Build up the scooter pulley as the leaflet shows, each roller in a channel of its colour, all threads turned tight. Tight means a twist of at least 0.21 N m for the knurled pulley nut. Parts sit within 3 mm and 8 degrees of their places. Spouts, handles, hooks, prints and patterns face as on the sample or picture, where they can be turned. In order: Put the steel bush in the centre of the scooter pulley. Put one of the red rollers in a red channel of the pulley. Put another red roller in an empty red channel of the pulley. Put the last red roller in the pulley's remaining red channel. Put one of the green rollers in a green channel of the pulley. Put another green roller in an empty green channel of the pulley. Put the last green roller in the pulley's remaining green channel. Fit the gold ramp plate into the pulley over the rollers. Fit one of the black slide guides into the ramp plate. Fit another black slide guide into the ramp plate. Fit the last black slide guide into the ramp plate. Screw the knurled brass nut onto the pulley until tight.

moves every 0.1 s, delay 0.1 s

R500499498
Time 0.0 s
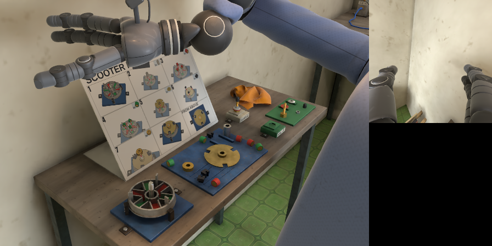C531 R449553391401507485484488598152t500408677i515590678m485590678e543558513

B496499504
B484498514
R502499497 B469496527
B457494539
B448492547
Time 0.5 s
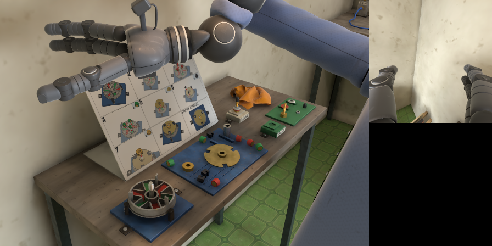C531 R457553371403507477476488596152t500408677i515590678m485590678e541558499

B444491550
B445491549
B451493544
B461495535
B475497522
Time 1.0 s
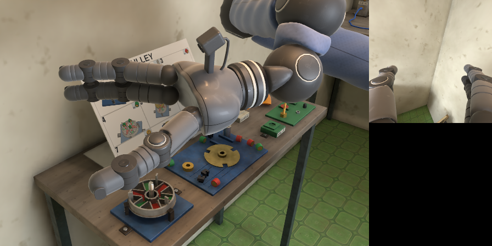C531 R480553327408507462461488591152t500408677i515590678m485590678e541559469

hold
hold
hold
hold
hold
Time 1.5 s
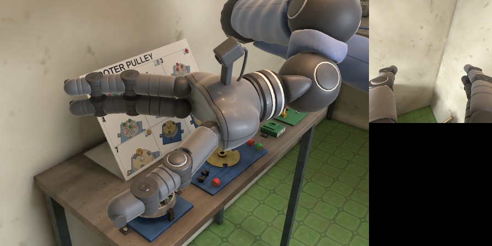C531 R481554324409507460459488591152t500408677i515590678m485590678e541559466

hold
hold
hold
hold
R501499498
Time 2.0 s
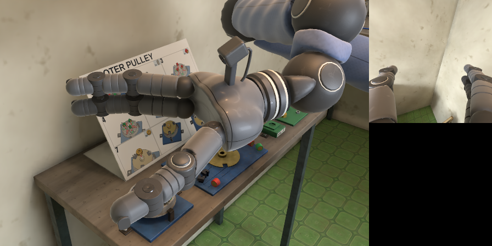C531 R482554324409507460459488591152t500408677i515590678m485590678e541558466

hold
hold
hold
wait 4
R504502507500500498500t500505500i500495500m500495500
R507506516500500496500t500512500i500488500m500488500
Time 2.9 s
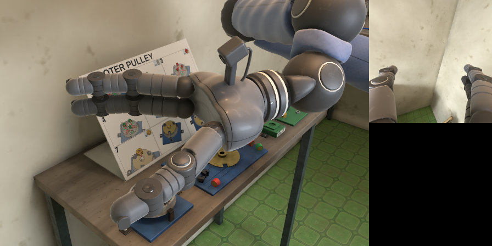C531 R482554324409508460459488591152t500408677i515590678m485590678e542558467

R511510528500500494500t500511500i500489500m500489500
R513513538500501492500t500510499i500490499m500490499e526492539
R515515544501501491500t500507499i500490499m500490499e537481547
R516516545501501490500t500506500i500489500m500489500e538489548
R515517544501501490500t500506500i500488500m500488500
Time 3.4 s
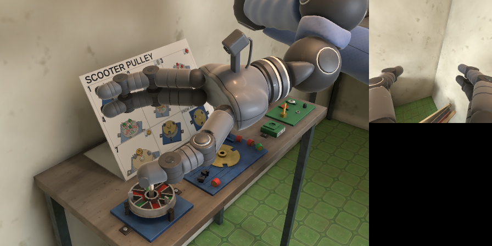C531 R489561343410519461459494591125t500425676i515572678m485572678e557553486

R514517544501501489500t500507500i500488500m500488500
R514517544501501489500t500508500i500488500m500488500
R514517544500502489500t500508500i500488500m500488500
R514517544501502489500t500508500i500488500m500488500
R514518544501502489500t500509500i500488495m500488495
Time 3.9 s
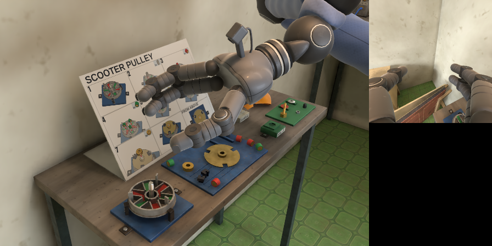C531 R497571368414536463461502592096t500435677i515554678m485554678e575559507

R514518544501502489500t500509500i500488490m500488490
R514518543501502489500t500510500i500487483m500487483e542513533
R514519543501502489500t500509500i500488487m500488487e554497533
R514518543501502489500t500512493i500489492m500489492e554497530
R515517544501502489500t500512488i500490498m500490498e548508526
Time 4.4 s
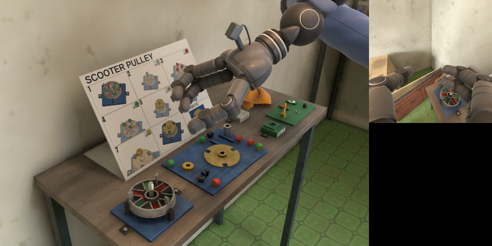C531 R506583393422552466465508593061t500450676i515533661m485533661e600561524

R514520544501503488500t500512484i500494499m500494499
R513520544502503488500t500512488i500495500m500495500
R513520543502503488500t500509493e544501517
R514520543502503488500t500507498e548493515
R514519543502504489500t500505500e541498512
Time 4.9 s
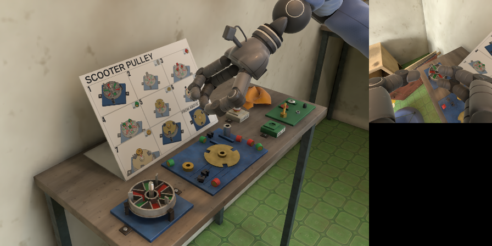C531 R514594418433568470472514595033t500469658i515524660m485524660e623563533

R513520543502504488500t500505500e538495509
R513522542502504488500i500499500m500499500e538491507
R513522542503504488500t500505499i500497499m500497499e532492505
R514522542503504488500t500501500i500501500m500501500e528488501
R513523542503505487500i500501500m500501500e528481500
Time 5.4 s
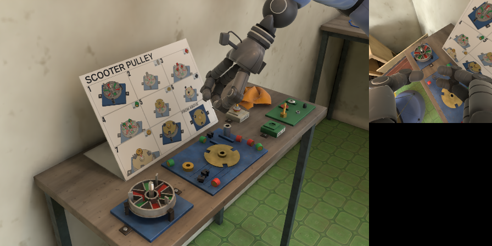C531 R522607442447582476481516597024t500476658i515522660m485522660e641559536

R514523541503505487500e525478498
R513524541504506487500e519476496
R513525540504506487500e512475493
R512526540505506486500e507470491
R512527540505506486500e501470489
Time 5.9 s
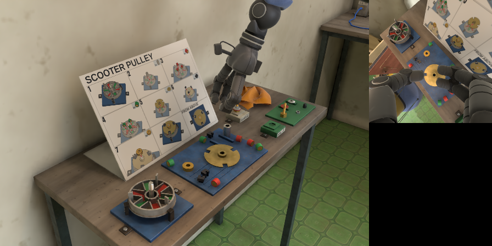C531 R530622465467593485495515599026t500475658i515523660m485523660e650545533

R512528538506507485500e493467487
R511529536506507485500e484465484
R509528530507507486500e477475486
R507526523507506487500e472483488
R504520515505505490500e473486488
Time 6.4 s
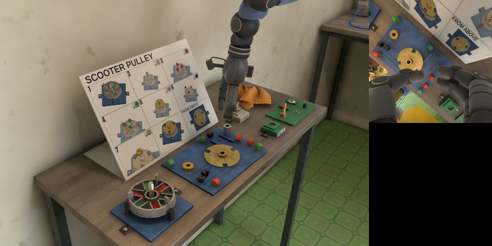C531 R537638485491600495510505599026t500475658i515523660m485523660e642531526

R502512507504503493500e480487490
R501505501e488494494
hold
R500499498
hold
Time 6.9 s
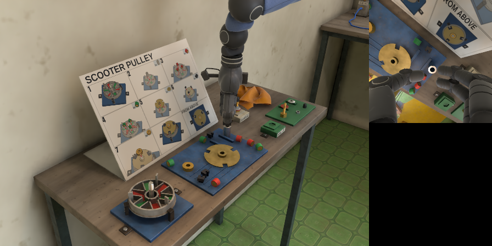C531 R538643489500600500513500599026t500475658i515523660m485523660e637527523

hold
hold
R500498497
hold
R500498497
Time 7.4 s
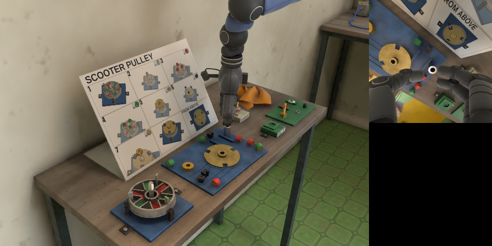C531 R538643488500600500513500599026t500475658i515523660m485523660e636527523

hold
hold
R501504500
R503510502
R503515502
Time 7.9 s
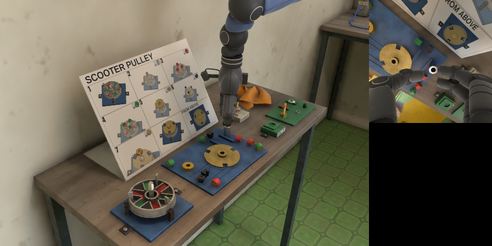C531 R538645488500600500513500599026t500475658i515523660m485523660e636528524

R502516502t500504500i500496500m500496500
R501512500501501500500t500505500i500495500m500495500
R501507499i500495500m500495500
R500503498t500503500i500495500m500495500
R500500499t500503500i500495500m500495500
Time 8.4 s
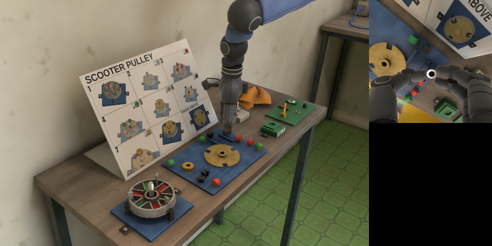C531 R539652489500600500514500599017t500480658i515519660m485519660e635532525

Rt500503500i500495500m500495500
Rt500503500i500496500m500496500
Rt500500499i500499499m500499499
Rt500503498i500497498m500497498
Rt500506496i500495496m500495496
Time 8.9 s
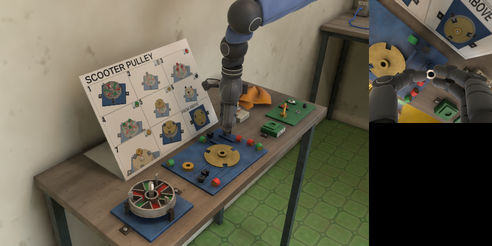C531 R538652489500600500514500599012t500481659i515515660m485515660e635532525

Ri500495497m500495497
R500496498t500507497i500494497m500494497
R500492498
R500486499
R501483499e505492497
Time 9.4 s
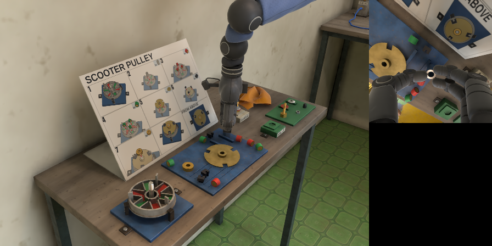C531 R538650489500600500514500599010t500482658i515515660m485515660e636530525

R501488498
R500494498
hold
hold
hold
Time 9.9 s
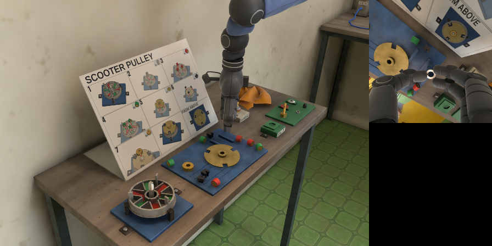C531 R538646489500600500514500599010t500482659i515515660m485515660e636528524

hold
hold
R501498499
hold
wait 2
R496496492
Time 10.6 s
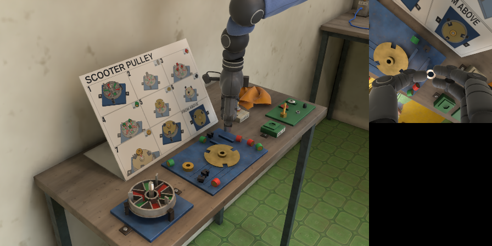C531 R539646490500600500514500599010t500482659i515515660m485515660e637528524

R491494485
R485491475500500500500
R479489466499501500500
R476489461e469492487
R475489459e467491484
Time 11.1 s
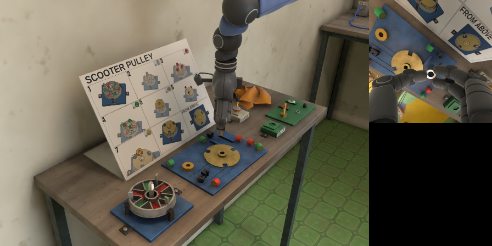C531 R529642476500600499515500599010t500482659i515515660m485515660e624525519

R475489459e467493484
R475490459499501501500e468495483
R474490459e468495482
R474490458e467496481
R475490458499501501500e468496480
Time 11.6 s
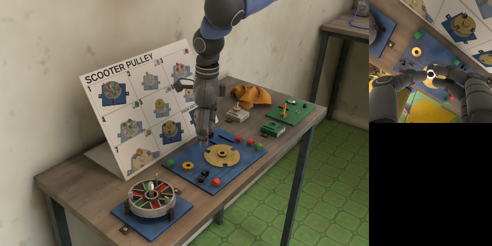C531 R515637454500600499516501599010t500482659i515515660m485515660e605520508

R475490458
R475491458
R474491458
R474491459499501500500
R474491458
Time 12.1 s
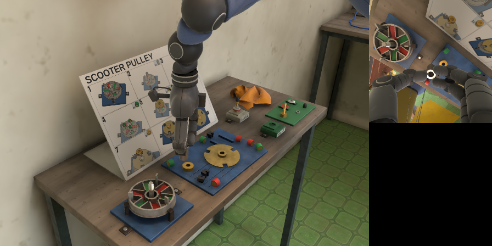C531 R501633432500600498517502598010t500482659i515515660m485515660e587518495

R475491458500501501500e471497472
R475491459e473497471
R477492462499501501500e476499474
R480495468
R485496476
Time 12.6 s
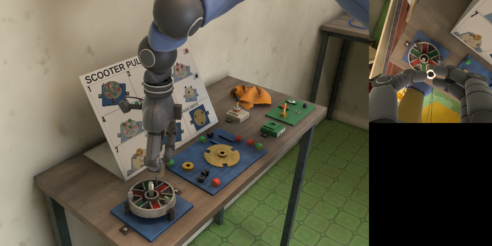C531 R487629411499600497519503598010t500482659i515515660m485515660e572516479

R491498484
R496499491
hold
hold
hold
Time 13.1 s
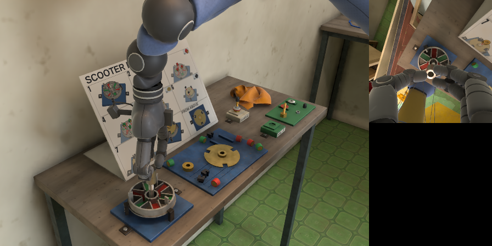C531 R485629407499600497519503598010t500482659i515515660m485515660e569516476

R500502502
R499506505
R500506504
R500504501
R500503499
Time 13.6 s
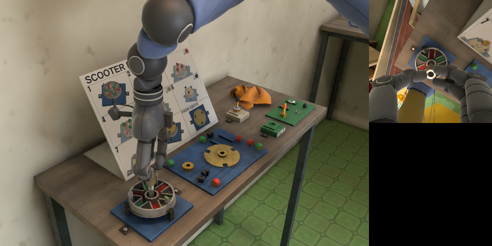C531 R484632409499600497519503598010t500482659i515515660m485515660e569518477

R500503498
hold
hold
hold
R501504498
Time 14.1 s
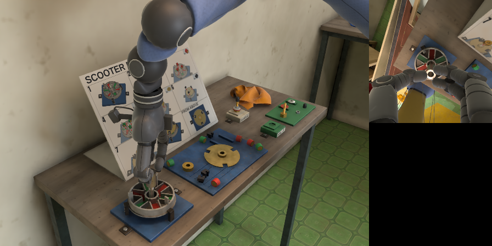C531 R484633409499600497519503598010t500482659i515515660m485515660e569519478

R501509498
R501514498
R500517499
R501516499
R501513499
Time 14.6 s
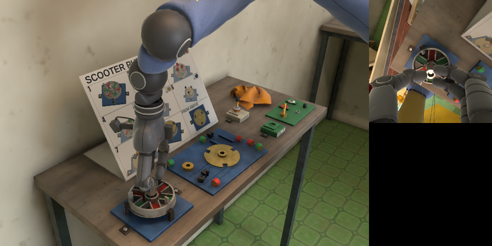C531 R485641409499600497519503598010t500482659i515515660m485515660e566523479

R501513498
R501515498
R501513498
R501508499
hold
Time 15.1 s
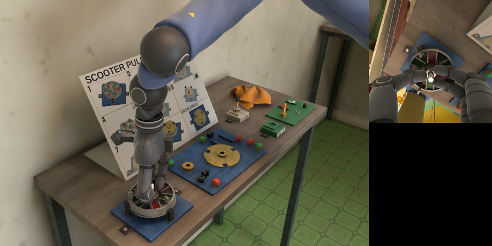C531 R484648409499600497519503598010t500482659i515515660m485515660e564528480

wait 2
Rt500504498i500497499m500497499
Rt500500501i500499500m500499500
Rt500498500i500502500m500502500
Rt500497500i500503500m500503500
Rt500495500i500505500m500505500
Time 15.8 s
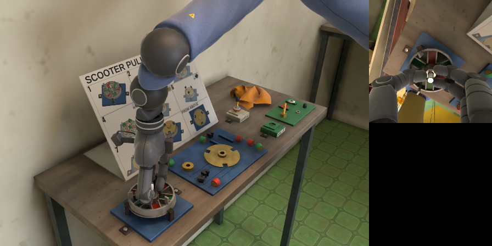C531 R485648409499600497519503598013t500480659i515516660m485516660e564528480

Ri500505500m500505500
Rt500498500i500504500m500504500
hold
hold
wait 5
R501490498
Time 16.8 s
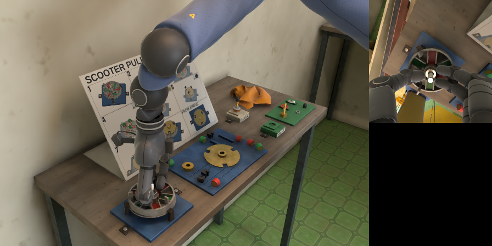C531 R485648409499600497519503598022t500477659i515521660m485521660e564528480

R503481499500501501500t500502500
R513476505503503505500t500504499i500498499m500498499
R525478511507505508500t500503500i500498500m500498500e525478510
R534487515509507511500t500503499i500498499m500498499e527478512
R537497516509508513500t500504498i500496499m500497499e525484513
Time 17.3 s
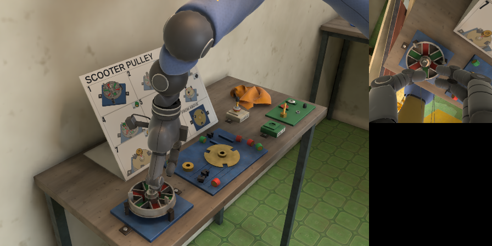C531 R494638414487599506526498596017t500480658i515520660m485519660e575518484

R538504517509508513500t500499500i500500501m500501500
R538508517509508513500t500498501i500500501m500500501
R537510517509507514500
R537512516509507514500e507481489
R535514515508507513500e502473476
